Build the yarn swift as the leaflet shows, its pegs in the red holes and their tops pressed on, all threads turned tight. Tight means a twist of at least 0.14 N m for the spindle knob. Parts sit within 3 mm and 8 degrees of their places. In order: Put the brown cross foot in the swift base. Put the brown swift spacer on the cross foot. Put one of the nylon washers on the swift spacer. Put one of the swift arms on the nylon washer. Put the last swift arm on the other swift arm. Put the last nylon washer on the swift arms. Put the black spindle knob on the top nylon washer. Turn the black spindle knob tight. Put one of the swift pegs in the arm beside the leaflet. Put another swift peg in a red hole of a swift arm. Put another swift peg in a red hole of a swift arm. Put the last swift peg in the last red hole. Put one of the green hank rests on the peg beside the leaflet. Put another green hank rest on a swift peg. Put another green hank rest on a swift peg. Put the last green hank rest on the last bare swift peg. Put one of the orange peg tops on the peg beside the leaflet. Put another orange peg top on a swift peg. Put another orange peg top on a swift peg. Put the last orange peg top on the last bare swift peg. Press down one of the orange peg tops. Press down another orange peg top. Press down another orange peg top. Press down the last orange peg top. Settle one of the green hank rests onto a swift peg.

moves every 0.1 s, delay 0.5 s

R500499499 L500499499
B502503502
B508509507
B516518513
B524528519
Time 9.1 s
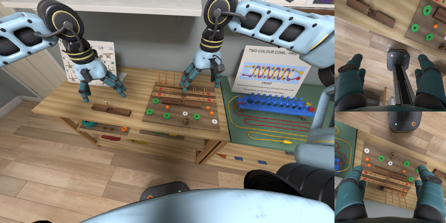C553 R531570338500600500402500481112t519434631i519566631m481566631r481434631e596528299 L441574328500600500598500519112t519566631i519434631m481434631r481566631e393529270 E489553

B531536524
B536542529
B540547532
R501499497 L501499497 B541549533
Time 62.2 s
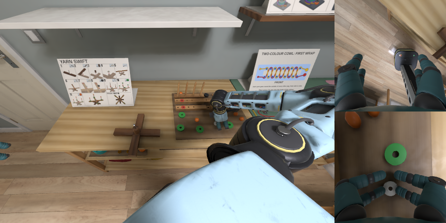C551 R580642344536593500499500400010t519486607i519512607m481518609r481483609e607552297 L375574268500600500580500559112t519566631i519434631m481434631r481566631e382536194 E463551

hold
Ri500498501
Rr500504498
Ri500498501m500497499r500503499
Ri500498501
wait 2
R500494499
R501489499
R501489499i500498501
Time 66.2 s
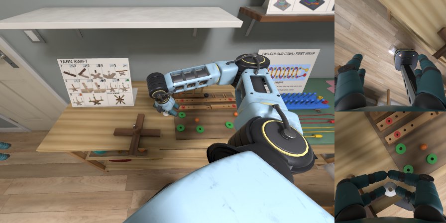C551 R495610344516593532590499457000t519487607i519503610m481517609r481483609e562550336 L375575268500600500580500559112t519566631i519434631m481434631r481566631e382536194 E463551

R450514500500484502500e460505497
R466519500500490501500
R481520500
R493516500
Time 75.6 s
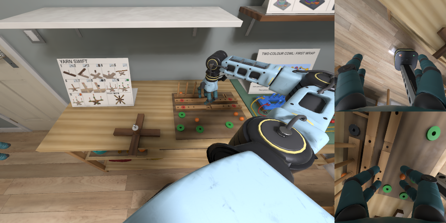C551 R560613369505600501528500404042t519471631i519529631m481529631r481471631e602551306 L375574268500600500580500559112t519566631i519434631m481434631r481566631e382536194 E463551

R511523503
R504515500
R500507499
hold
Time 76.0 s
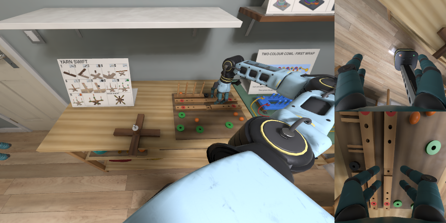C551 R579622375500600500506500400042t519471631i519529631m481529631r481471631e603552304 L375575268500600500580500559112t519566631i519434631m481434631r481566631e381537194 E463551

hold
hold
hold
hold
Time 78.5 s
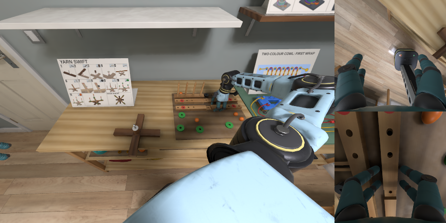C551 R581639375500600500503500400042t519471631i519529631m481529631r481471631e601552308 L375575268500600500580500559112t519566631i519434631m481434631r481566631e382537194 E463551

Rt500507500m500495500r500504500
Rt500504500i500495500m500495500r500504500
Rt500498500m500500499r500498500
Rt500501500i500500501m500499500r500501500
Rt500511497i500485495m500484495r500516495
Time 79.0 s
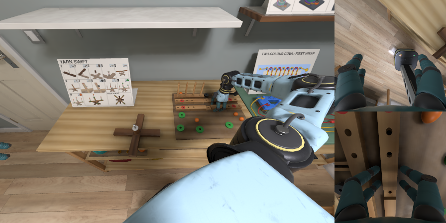C551 R581639375500600500503500400037t519473631i519527631m481526631r481473631e601552308 L375575268500600500580500559112t519566631i519434631m481434631r481566631e382537194 E463551

Rt500522492i500470486m500468486r500532486
Rt500528486i500460476m500459476r500540477
R500499499t500525488i500463479m500462478r500537479
Rt500523489i500465481m500464480r500535481
Rt500522490i500466482m500465481r500533482
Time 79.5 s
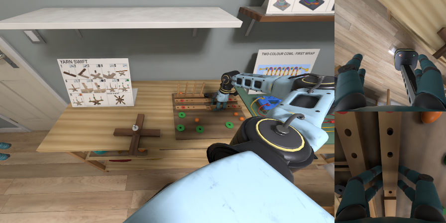C551 R581639375500600500503500400028t519478631i519522631m481522631r481478631e601552308 L375575268500600500580500559112t519566631i519434631m481434631r481566631e382537194 E463551

Rt500522491i500466483m500466482r500533483
Rt500521491
hold
R500495499
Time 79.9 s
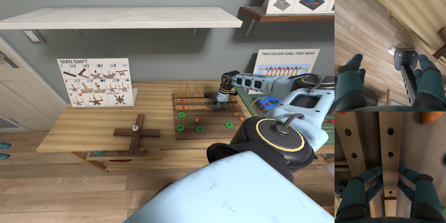C551 R581639375500600500503500400025t519480630i519521631m481521631r481480630e601552308 L375575268500600500580500559112t519566631i519434631m481434631r481566631e382537194 E463551

R500489499i500467483r500532484
R499479499
R498470498500499499500
R493460497500496500500e505501489
R485451494500493500500
R473449490500490500500
R460452485499488500500
R450462481499487500500
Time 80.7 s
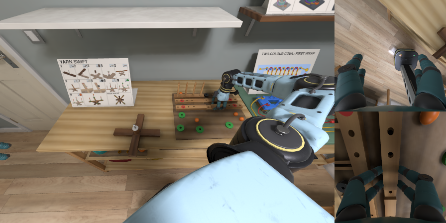C551 R581635375500600500504500400025t519480630i519521631m481521631r481480630e602552306 L375575268500600500580500559112t519566631i519434631m481434631r481566631e382537194 E463551

R442472479499486500500
R438481477499486501500
R435487476499486501500
R434491475499487501500
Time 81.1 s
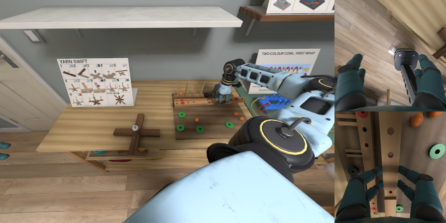C551 R575619373500600501512501401025t519480630i519521631m481521631r481480630e604551303 L375574268500600500580500559112t519566631i519434631m481434631r481566631e381537194 E463551

R434492475499487501500
R434492475499487501500
R434492475499486501500
R434493476500486501500
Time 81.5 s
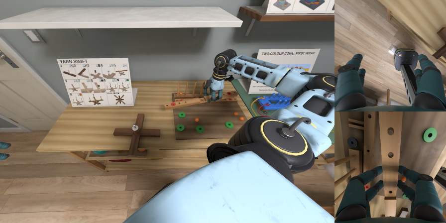C551 R556610366501600500527500404025t519480630i519521631m481521631r481480630e602551306 L375574268500600500580500559112t519566631i519434631m481434631r481566631e382537194 E463551

R434493476500486501500e463497534 Le500500501
R434493475500487501500
R435492475499487501500
R436495475499487501500
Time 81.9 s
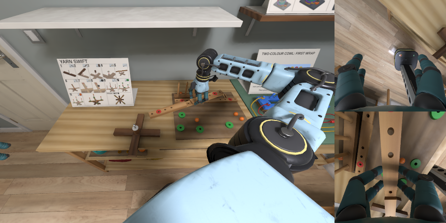C551 R534608359501600500541499409025t519480630i519521631m481521631r481480630e595551316 L375574268500600500580500559112t519566631i519434631m481434631r481566631e382537194 E463551

R436500476499487501500
R443507479500489501500
R454514483500492501500
R470519488
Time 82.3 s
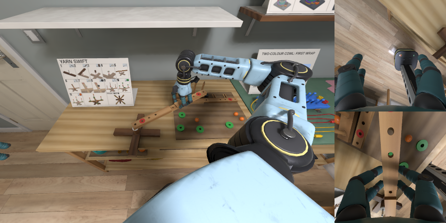C551 R512605351501600500555500417025t519480630i519521631m481521631r481480630e582550327 L375574268500600500580500559112t519566631i519434631m481434631r481566631e382537194 E463551

R484520493
R495516496500499501500
R499509498
hold
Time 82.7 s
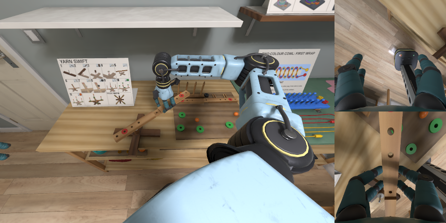C551 R492606344502600500566499425025t519480630i519521631m481521631r481480630e565550335 L375574268500600500580500559112t519566631i519434631m481434631r481566631e382537194 E463551

R501501499500500501500
hold
R501499500
hold
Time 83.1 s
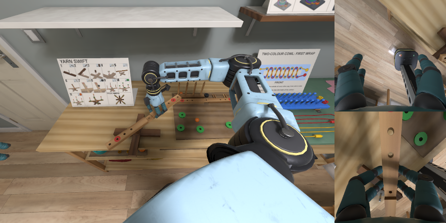C551 R486612342501600500568499427025t519480630i519521631m481521631r481480630e561552336 L375574268500600500580500559112t519566631i519434631m481434631r481566631e382537194 E463551

hold
hold
hold
hold
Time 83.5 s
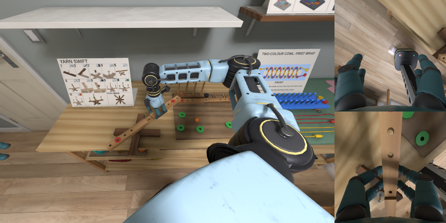C551 R486613342501600500569499427025t519480630i519521631m481521631r481480630e562552336 L375574268500600500580500559112t519566631i519434631m481434631r481566631e382537194 E463551

hold
R502499499
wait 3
Rt500520492m500465481
hold
hold
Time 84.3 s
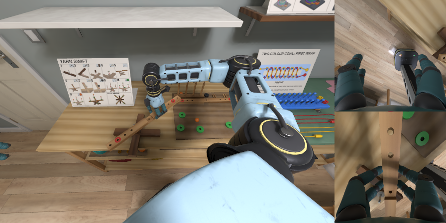C551 R486613342501600500569499427025t519480630i519521631m481521631r481480630e562552336 L375574268500600500580500559112t519566631i519434631m481434631r481566631e382537194 E463551

R491499497e489496503
R481499494
R471499492
R465499490500499501500
R462499489
R463499489
R472502491
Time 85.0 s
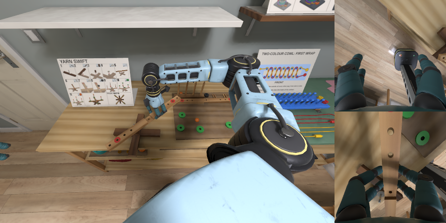C551 R483613341501600500569499427025t519480630i519521631m481521631r481479630e559551337 L375574268500600500580500559112t519566631i519434631m481434631r481566631e382537194 E463551

R482504494
R491504497
hold
hold
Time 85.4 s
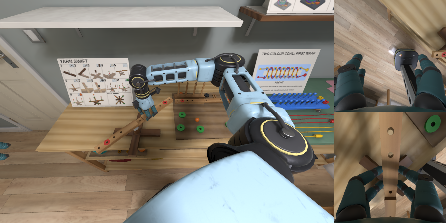C551 R470613338501600500569499428025t519480630i519521631m481521631r481479630e547552338 L375574268500600500580500559112t519566631i519434631m481434631r481566631e382537194 E463551

hold
R501500499
R502501499
R502504499500499500500
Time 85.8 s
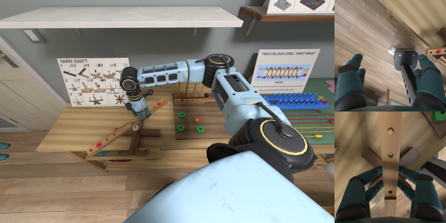C551 R466614337500600500569500428025t519480630i519521631m481521631r481479630e542552338 L375574268500600500580500559112t519566631i519434631m481434631r481566631e382537194 E463551

R502505500
R501506500
R501506500
R501506499
R501505499
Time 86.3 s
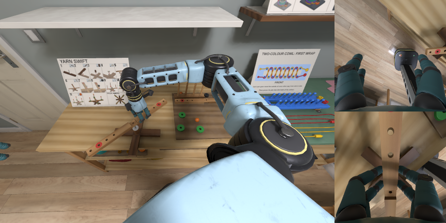C551 R466615337500600500569500428025t519480630i519521631m481521631r481479630e543553338 L375574268500600500580500559112t519566631i519434631m481434631r481566631e382537194 E463551

R501505499
R501506499
R501506499
R501506499
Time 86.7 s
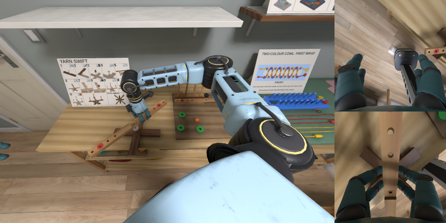C551 R466618337501600500570500428025t519480630i519521631m481521631r481479630e542554338 L375574268500600500580500559112t519566631i519434631m481434631r481566631e382537194 E463551

R501506499
R501506500
R501506500
R501506500
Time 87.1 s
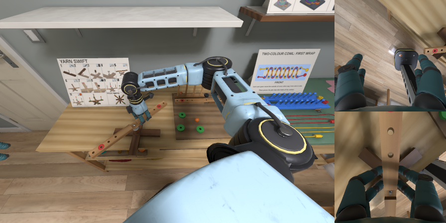C551 R466620337501600500570500428025t519480630i519521631m481521631r481479630e542555338 L375574268500600500580500559112t519566631i519434631m481434631r481566631e382537194 E463551

R501506499
hold
hold
hold
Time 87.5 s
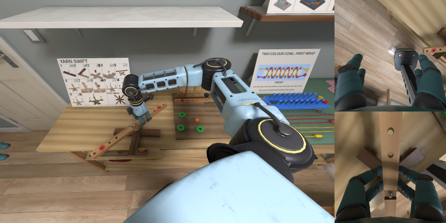C551 R466622337501600500570500428025t519480630i519521631m481521631r481479630e542556338 L375574268500600500580500559112t519566631i519434631m481434631r481566631e382537194 E463551

R501500499t500515495i500474489m500472487r500525490
Rt500505499i500491498m500490497r500509498
Rt500499500i500501500m500501500r500499500
Rt500497500i500503500m500503500r500497500
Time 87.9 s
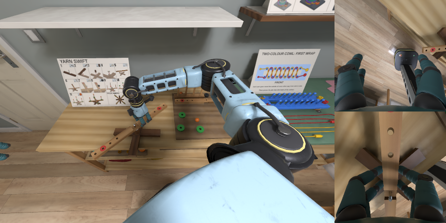C551 R466624337500600500570500428025t519480630i519521631m481521631r481479630e542556338 L375574268500600500580500559112t519566631i519434631m481434631r481566631e382537194 E463551

Rt500496500i500505500m500505500r500496500
Rt500492500i500508500m500508500r500492500
Ri500506500
Rm500504500r500495500
Rr500498500
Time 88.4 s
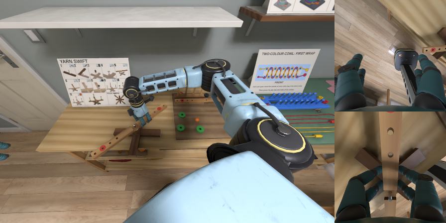C551 R466624337500600500570500428030t519477631i519524631m481523631r481477631e542556338 L375574268500600500580500559112t519566631i519434631m481434631r481566631e382537194 E463551

hold
hold
hold
R501490500
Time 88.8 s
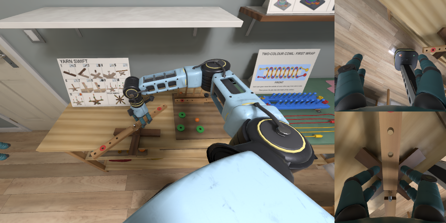C551 R466624337500600500570500428045t519470631i519530631m481530631r481470631e542556338 L375574268500600500580500559112t519566631i519434631m481434631r481566631e382537194 E463551

R502481500
R506473500500501500500
R513470501500502500500
R528472502500504500500
R544476504500507499500
R559483505499509499500
R567489506499511499500
